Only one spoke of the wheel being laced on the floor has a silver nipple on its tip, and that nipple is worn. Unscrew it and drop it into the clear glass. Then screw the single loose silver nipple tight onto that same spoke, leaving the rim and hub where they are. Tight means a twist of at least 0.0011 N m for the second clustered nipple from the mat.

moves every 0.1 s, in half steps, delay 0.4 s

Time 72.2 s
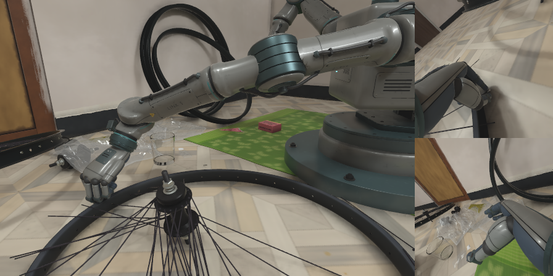C518 R503540512441548435426501567093t515490622i521603619m504605623r487605619l472602598e595448542 L434580389491599506557500582000t515464622i517443621m506464587r491468579l482468570e531505378

Lt500495498m500500499r500501499
Lt501490496i501508498m500502496r500501496l501500497
Ll501501496
Lt500490497m500502496r500501496l502501496
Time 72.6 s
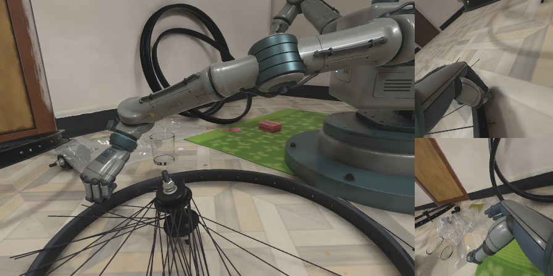C518 R503540512441548435426500567093t515490622i521603619m504605623r487605619l472602598e595448542 L434580389491599506557500582000t515462623i517445621m506464587r491468579l482468570e531504378

Li501504499m500502496r500501496l501501496
L500502498498500498500t500490497i501503499m500502496r500501496l501501496
L498504500494500495500t500489497i500503499m500502496r500501496
L498506500493500495500i500503499m501502496r500501496l501500497
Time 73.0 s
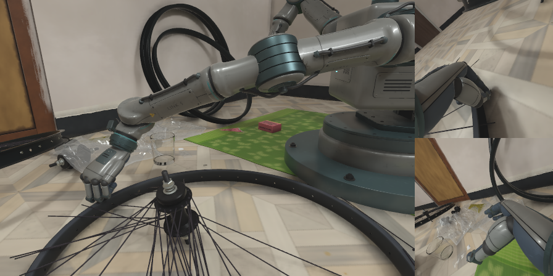C518 R503540512441548435426501567093t515490622i521603619m504605623r487605619l472602598e595448542 L434580389491599506557500582000t516459622i518452619m506464585r491469576l483469567e531504378

L500508500496500496500m501502496r500501496
L500510500t501488496m501501496r500501496l501500498
L500510502m500501496r500501496l500499498
L500510502m500501496
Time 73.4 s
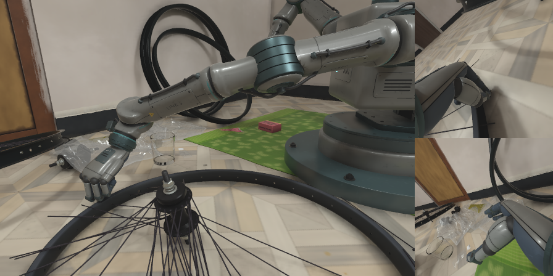C518 R503540512441548435426500567093t515490622i521603619m504605623r487605619l472602598e595448542 L434580389493600504557501582000t515459622i518453618m506465583r492470572l483470563e531505381

L498510504t502487496i501505498m500501496r500500497
L495510506m500501496
L495512507498502500500m500501496r500499498
L495512506500504500500t504490497i500502499l501500501
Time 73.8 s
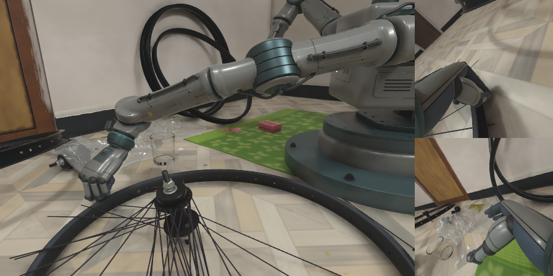C518 R503540512441548435426500567093t515490622i521603619m504605623r487605619l472602598e595448542 L433580389494600503557501582000t514460623i518452619m506464580r492472568l483469559e531506384

L497512506t504497499i499496501m501502500r500499503l500500505
Lt504497499i500497501m500502503r499499506l500500508
Lt504493497i501502499r499499506
Li501503499m500502501r500500502l500500504
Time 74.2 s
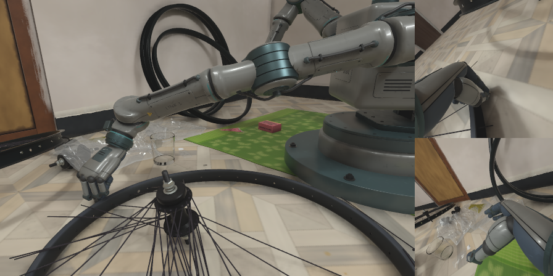C518 R503540512441548435426500567093t515490622i521603619m504605623r487605619l472602598e595448542 L432580390495600503558501582000t511459623i518451619m506464579r492471566l483469558e531508387

L502510502t503492498i500503499m501502499r500500498l501500500
Lt503491498i500504499
L502508502t504483494i502511496m501501498r500500497l501500499
L502502502t506472486i504521489m500502497r500501496l501500499
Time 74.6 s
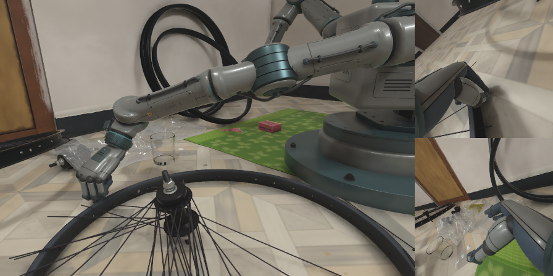C518 R503540512441548435426500567093t515490622i521603619m504605623r487605619l472602598e595448542 L432580390495600503558501581000t512459622i518449619m506465580r491470573l483469565e531508388

L502496502t502494498i499500500
L500490500t502498499i497496501m500501502r500500501l500499503
L500486500498504500500m500500505r500499504l500499505
L500488500496512500500t504482493i502512495m500500503r500499503l500499504
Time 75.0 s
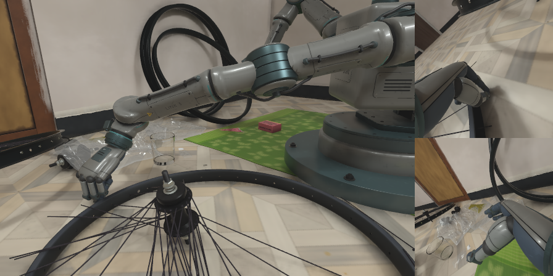C518 R503540512441548435426500567093t515490622i521603619m504605623r487605619l472602598e595448542 L432580390495600503558501581000t513459622i520452619m506465579r492470572l483469564e531508388

L500488498494520497500t506470485i505523488m500501499r500500498l501500500
L500486498494522497500t504480492i503514494m501502497r500501496l501500497
L500486498494522497500t501497499i499496501m501501500r500500497l501500500
L500486498494522497500m500500503r499500501l500499503
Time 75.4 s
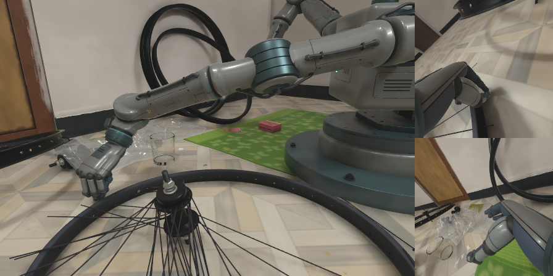C518 R503540512441548435426501567093t515490622i521603619m504605623r487605619l472602598e595448542 L432578390495600502560501580000t514460623i517449620m506465581r492470574l483469566e531506386

L502488498494522497500t502491497i500502499m500500504r499499503l500499505
L500488496494522497500t504475488i504519491m500501496r500501496l501500496
L500488496494520497500t503484494i502511496r500501496l501501496e503496476
Lt501493498i500501500
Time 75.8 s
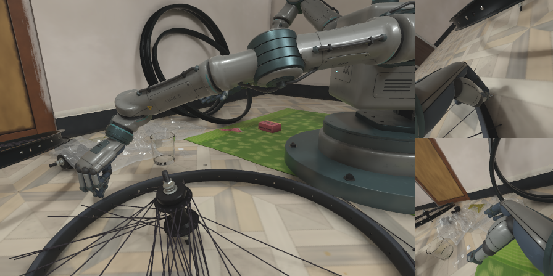C518 R503540512441548435426501567093t515490622i521603619m504605623r487605619l472602598e595448542 L432575389497600498573504569000t514460623i518450619m507465580r492470572l483469564e531502379

Lt502494498m501501496r500501496l501500497
Lt501497499i500497500m500502499r500500498l500500501
Li500498500m500501503r500499502l500499504
Lt501493498i501502499m500501504r500499504l500499506
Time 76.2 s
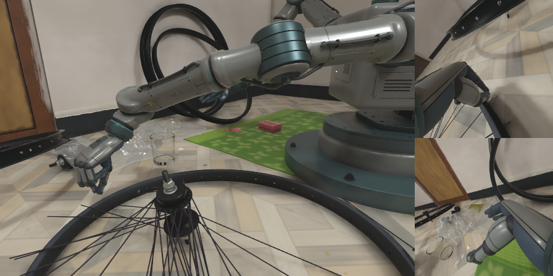C518 R503540512441548435426501567093t515490622i521603619m504605623r487605619l472602598e595448542 L432573389498600494582505557000t513459623i518451619m506465579r492471571l483469562e531500374

Lt501494498i501502499m500500502l500500502
Lt500505501i499489503m500500502l500500502
Lt500522503i498475504m500500504r500500501l500500502
Lt498543501i498458501m500499506r500499503
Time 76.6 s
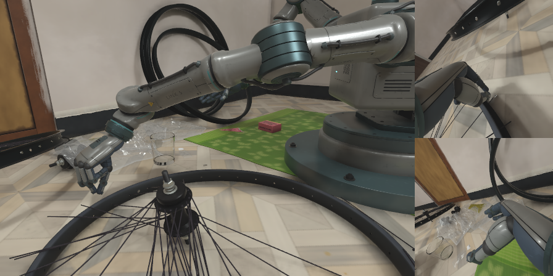C518 R503540512441548435426501567093t515490622i521603619m504605623r487605619l472602598e595448542 L432573389498600494582505557000t514460623i518448620m506465579r492470572l483469563e532500373

Lt500542499i499459496m500498506l500499502
Lt501531496m500499503r499499503l500499502
Lt501516497m500499502l500499504
Lt501507498
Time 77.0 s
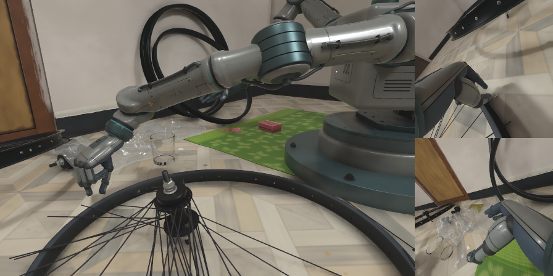C518 R503540512441548435426501567093t515490622i521603619m504605623r487605619l472602598e595448542 L432573389498600494582505557007t514471625i517432623m506465582r492470574l483469566e532500373

hold
Lt500490500i499510503
Lt500488500
Lt500489500i499511503
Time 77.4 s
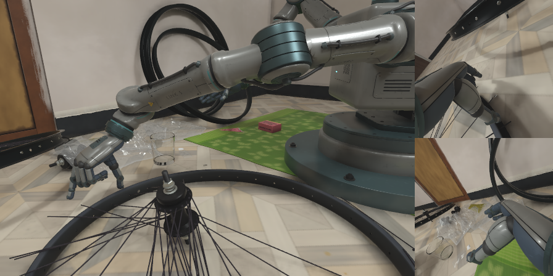C518 R503540512441548435426501567093t515490622i521603619m504605623r487605619l472602598e595448542 L432573389498600494582505557063t515509623i516397619m506464587r491469578l482468569e532500373

Lt500492497i500509497
Lt500490490i500512488
Lt500490487i501512483
Lt501489487i502510486
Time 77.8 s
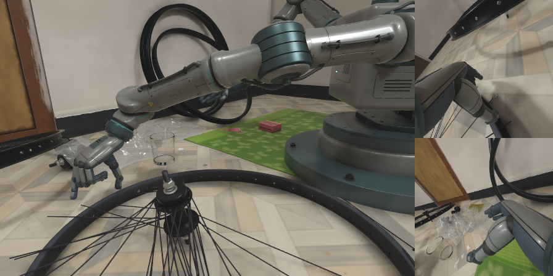C518 R503540512441548435426501567093t515490622i521603619m504605623r487605619l472602598e595448542 L432573389498600494582505557051t515501622i515405621m506463587r491469579l482468570e532500373

Lt501488490i502510493
Lt501488494i501510498
Lt501489497i501512499
Lt501489499i501505500
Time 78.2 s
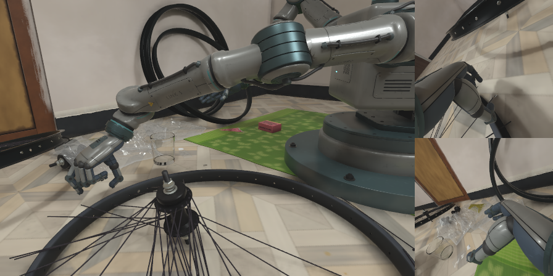C518 R503540512441548435426501567093t515490622i521603619m504605623r487605619l472602598e595448542 L432573389498600494582505557031t516488612i515420609m506463587r491469579l482468570e532500373

Li501505500
Lt500501500i500501500
Lt500499498i501508497m500501497r501501496l500500499
Lt500501500i500502500m500501500r500500499l500500501
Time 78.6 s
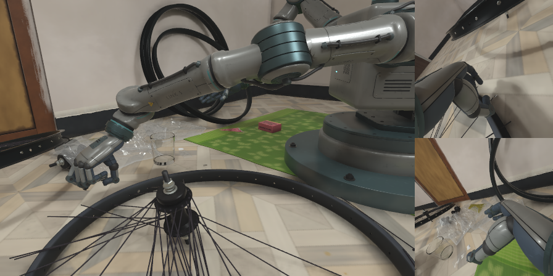C518 R503540512441548435426501567093t515490622i521603619m504605623r487605619l472602598e595448542 L432573389498600494582505557011t517474604i518433605m506463587r491469579l482468570e532500373

Lt500497500
Lt500496499i500503499m500500501r500500499l500500501
Lt500498500i500499500r501500500l500499501
Lr500500499
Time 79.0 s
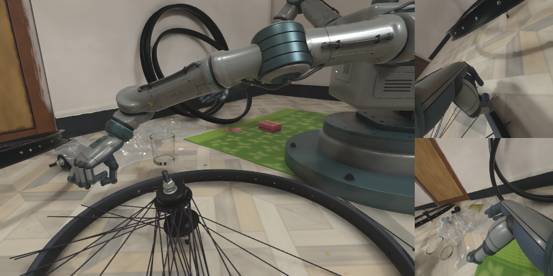C518 R503540512441548435426501567093t515490622i521603619m504605623r487605619l472602598e595448542 L432573389498600494582505557004t517470603i518437604m506464586r491469578l482468569e532500373

Lt500501501r499500500
Lr499500500
hold
hold
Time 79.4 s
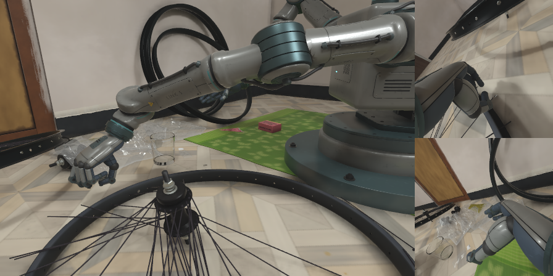C518 R503540512441548435426501567093t515490622i521603619m504605623r487605619l472602598e595448542 L432573389498600494582505557001t517467603i518438604m506464586r492469578l482468570e532500373

L500510502500504500500
L500522502498510500500
L502534502498514500500
L502538504498516500500
L500534504500514500500
L500526502500510500500
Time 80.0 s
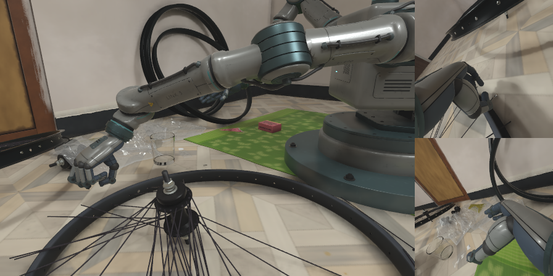C518 R503540512441548435426501567093t515490622i521603619m504605623r487605619l472602598e595448542 L432573389498600494583505556002t517468604i518437604m506464586r491468578l481468570e532500373

L500520500
L500518502
L500512502500500500500
L502510500
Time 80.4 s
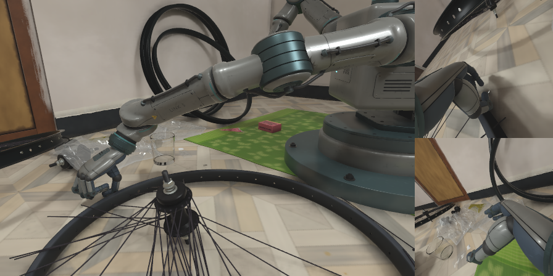C518 R503540512441548435426501567093t515490622i521603619m504605623r487605619l472602598e595448542 L432581389498600493588505547002t517468604i518437604m506464586r491468578l481468570e532504373

L502510500r501500501
hold
Ll501500501
Lr500500503
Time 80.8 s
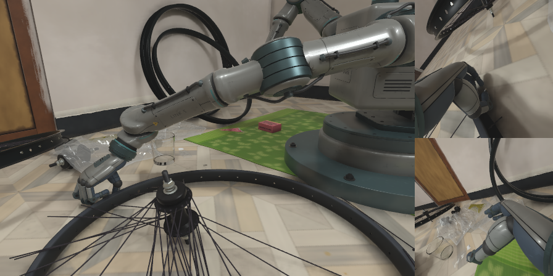C518 R503540512441548435426501567093t515490622i521603619m504605623r487605619l472602598e595448542 L432584390497600493589505545002t517468604i518437604m506464586r491469577l481468570e532506374

Lt500495500i500504500
Lr499500502
Li500504499
Lt500498500i501505499
Li501505499
Lt500499500
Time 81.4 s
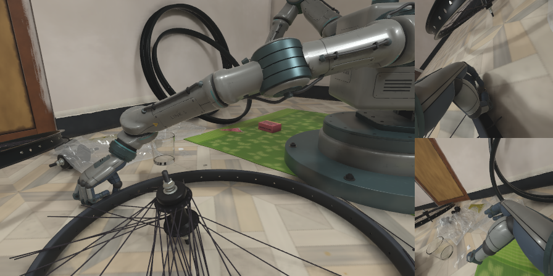C518 R503540512441548435426501567093t515490622i521603619m504605623r487605619l472602598e595448542 L432585390498600493589505544001t517467604i518437604m506464586r492469576l481468570e532506375

Lt500498500i500504499
Lt500497500i500503499
Lt500497500
Lt500497500
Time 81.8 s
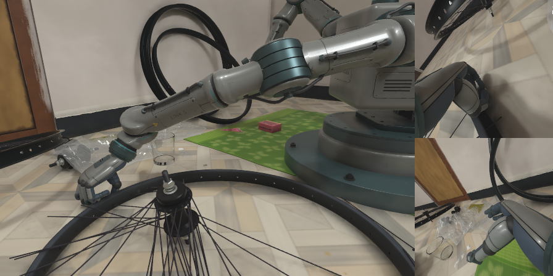C518 R503540512441548435426501567093t515490622i521603619m504605623r487605619l472602598e595448542 L432585390498600493589505544000t517463604i519443604m506464586r491469576l481468570e532506375

Lt500500498i500502499l501500500
Lt501498497i501504498m500501496r500501498l502500497
Lm500502496r500501496l502501496
Lt501496498m500502496r500501496
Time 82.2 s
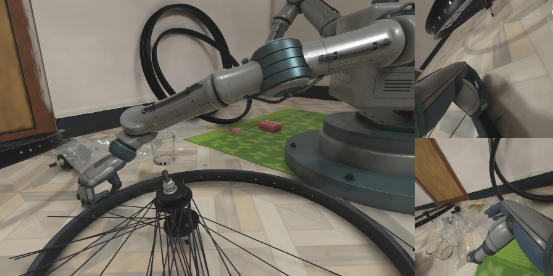C518 R503540512441548435426500567093t515490622i521603619m504605623r487605619l472602598e595448542 L432585390498600493589505544000t517461605i520447603m506464586r491469576l481468570e532506375

L500500500m500502496r500501496l502500496
L500494500m500502496r500501496l502500496
L500488502m500501496r500501496l502500496
L498482502t500495497m500501496r500501496l501500496
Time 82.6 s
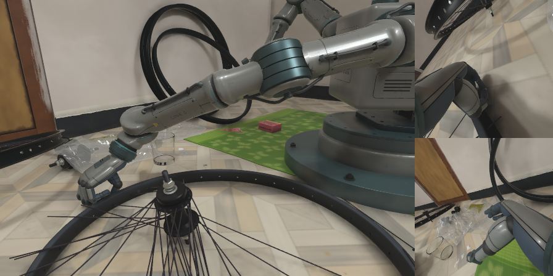C518 R503540512441548435426501567093t515490622i521603619m504605623r487605619l472602598e595448542 L432585390498600493589505545000t518461604i520448602m506465583r491470574l482468568e532507375

L498478504t500496498i500502498m500501496r500500496l501500497
L498476504l501500498
L500486504m500500497r500500497
L500496502r500499497
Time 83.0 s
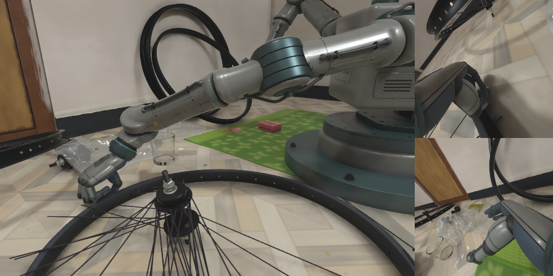C518 R503540512441548435426501567093t515490622i521603619m504605623r487605619l472602598e595448542 L432584390498600493589505545000t518460604i520449602m506467579r492471570l482469563e532506374

Lm500499498
hold
Lt500499499i500501500m500499500r499500500l501500502
Lm500499503r499500502l501500503
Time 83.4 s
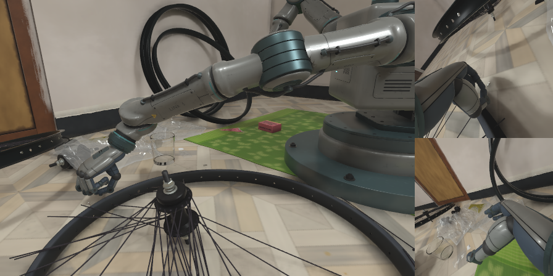C518 R503540512441548435426501567093t515490622i521603619m504605623r487605619l472602598e595448542 L432580391498600493589505545000t517459603i520449601m507468575r492471566l483469559e532503373

Lr499500503l501500504
L496500500i500501500l501500502
L488500497t500502501i499496501m500500505r500500503l500499505
L483502494504498500500t500506501i498491503m500499506r500499507l500499505
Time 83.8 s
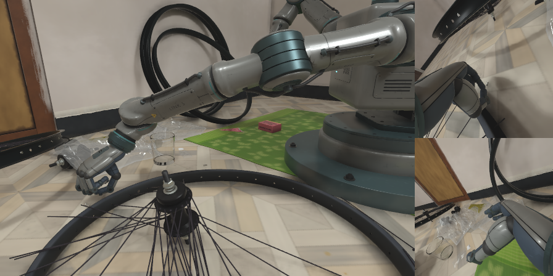C518 R503540512441548435426501567093t515490622i521603619m504605623r487605619l472602598e595448542 L432579391498600493589505545000t517459604i520449601m507467573r492470565l483469559e532503373

L479504490511492505500t500506500i498489503m500499504r500499507
L479508492515492508500t501506500i499492502m500499503r499498506
L483512494t500504500m500499503l500499505
L488516497t500502500
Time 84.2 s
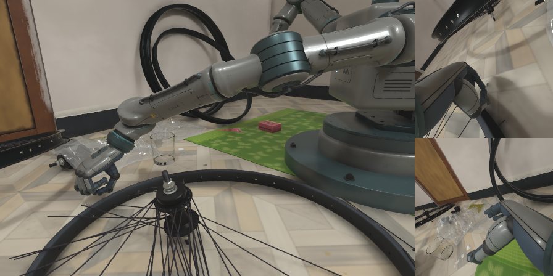C518 R503540512441548435426501567093t515490622i521603619m504605623r487605619l472602598e595448542 L431579390498600493589505545000t517460604i520448602m507467577r492471569l482470562e532504375

L496516500m500499503r500500501
L500516500500498500500m499499503
L500514500
L500510500m500499502
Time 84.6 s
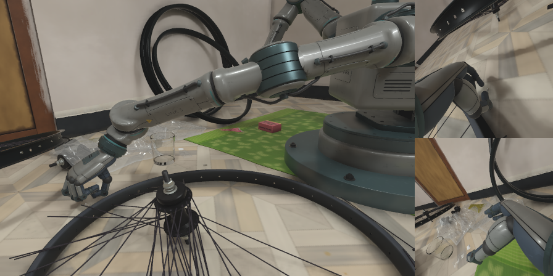C518 R503540512441548435426501567093t515490622i521603619m504605623r487605619l472602598e595448542 L426581389495600501587504549001t518467604i518437605m507465582r491469577l482469567e532508379

hold
L500504500
hold
Ll501499501
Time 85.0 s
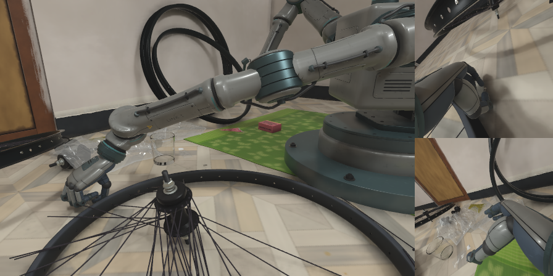C518 R503540512441548435426501567093t515490622i521603619m504605623r487605619l472602598e595448542 L426585389495600501587504549002t517468604i518437605m506464586r491468579l482468570e532511384

Lt500495500i500505499l500499501
hold
Li501505499
Li501505499
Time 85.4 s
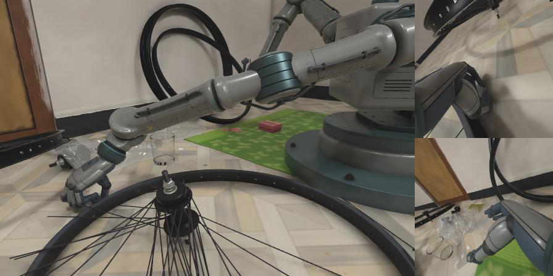C518 R503540512441548435426501567093t515490622i521603619m504605623r487605619l472602598e595448542 L426585389495600500587505549002t517468604i518437605m507464587r491468579l482468570e532512385

Lt500499500i501505499
Lt500498500i500505499
Lt500497500i500503499
Lt500496500
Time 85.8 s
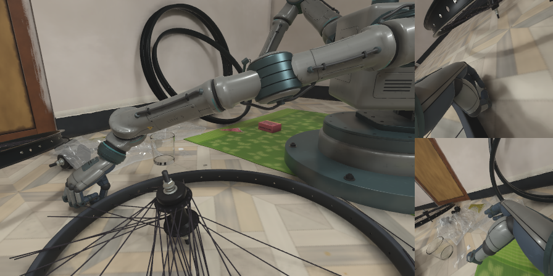C518 R503540512441548435426501567093t515490622i521603619m504605623r487605619l472602598e595448542 L426585389495600500587505549000t517463604i519442604m507464587r491468579l482468570e532512385

Lt500501499i500501499
Lt501500498i501503498m500501497r500501496l501500498
Lm500502496l501501496
Lt500498499m500502496r500501496
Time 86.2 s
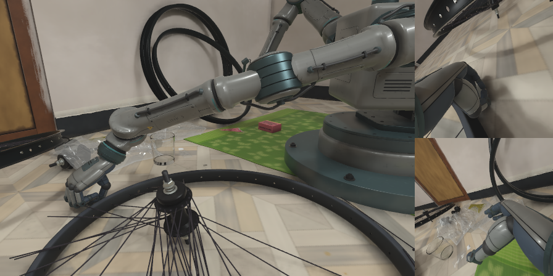C518 R503540512441548435426501567093t515490622i521603619m504605623r487605619l472602598e595448542 L426585389495600500587505550000t517461604i520447603m507464587r491468579l482468570e532512385

Lm500502496r500501496l501501496
Lm500501496r500501496
Lr500501496
Lm500500498r500500496l501500499
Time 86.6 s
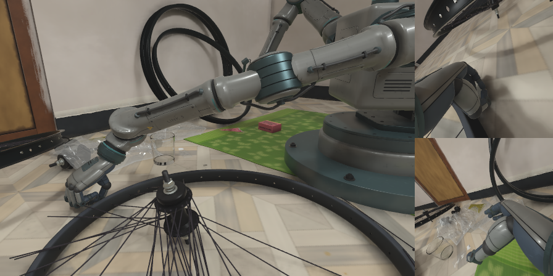C518 R503540512441548435426501567093t515490622i521603619m504605623r487605619l472602598e595448542 L426585389495600500587505549000t518462604i520448602m507465584r491469576l482468568e532512385

L500502504
L499502506
L499502510
L499502510
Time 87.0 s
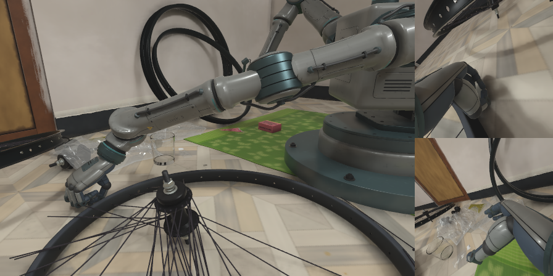C518 R503540512441548435426501567093t515490622i521603619m504605623r487605619l472602598e595448542 L426585389495600500587504549000t518462604i520448602m507466580r491470572l482469564e532512385

L501502512
L502502514502502502500
L502502514504502502500
L503502508507500505500
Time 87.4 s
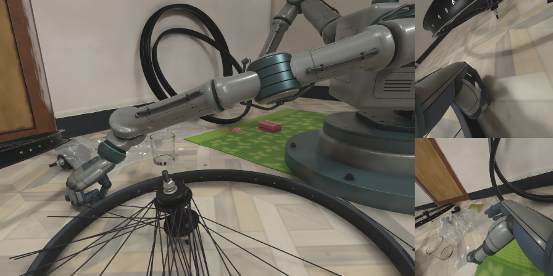C518 R503540512441548435426501567093t515490622i521603619m504605623r487605619l472602598e595448542 L426585390495600501587504549000t517462604i520448602m507466579r492470571l483469564e532512386

L503502506513500508500
L504502504515500508500
L502502504515500508500
L500502502511500505500
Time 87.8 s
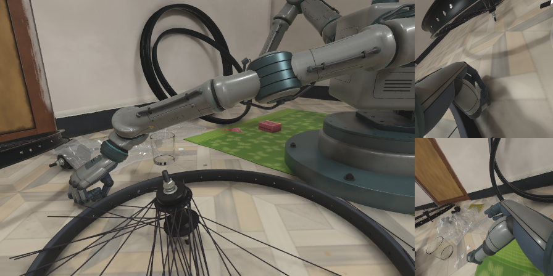C518 R503540512441548435426501567093t515490622i521603619m504605623r487605619l472602598e595448542 L426585393493600503587505549000t517461604i520448602m507466579r492470571l483469564e532511385

hold
hold
hold
hold
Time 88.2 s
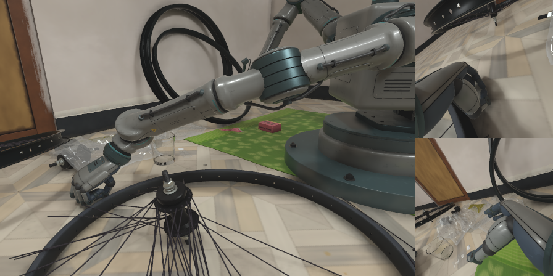C518 R503540512441548435426501567093t515490622i521603619m504605623r487605619l472602598e595448542 L426585394487598513587505550000t517461604i520448602m507466579r492470571l483469564e533510376

Li500501500r500500499
Lt500499500i500501500r500500499l501500500
Lt500502500i500498500r499500500l499500500
Lt500505501i500496501r499500500l499500500
Lt499507499i499490502m500500502r500500501l500500502
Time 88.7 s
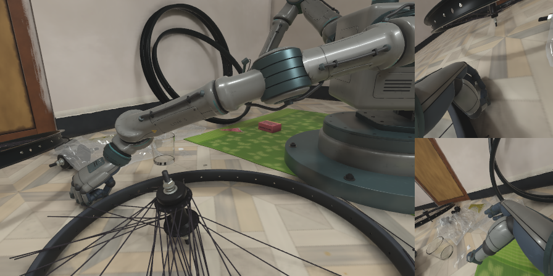C518 R503540512441548435426501567093t515490622i521603619m504605623r487605619l472602598e595448542 L426585394487598514587504549000t517461604i520448602m507466579r492470571l483469564e533510375

Lt500509501m500499505r500499503l501500504
Lt500508501i499495501m500498506r500499504l501500504
Li499499500m500498505l500499505
Li499500500r500499503l500499502
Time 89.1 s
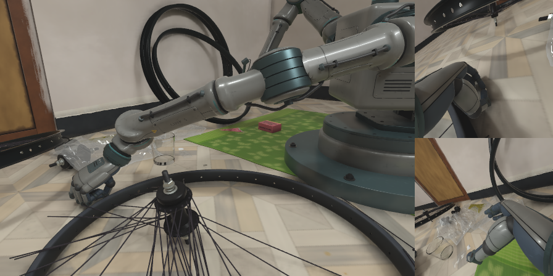C518 R503540512441548435426501567093t515490622i521603619m504605623r487605619l472602598e595448542 L426585394487598514587504549000t517463604i520445603m507466579r491470571l481469563e533510375

L502506500t500502500m500499502l500499502
L502508500l501499502
Lt501501501r500500501
hold
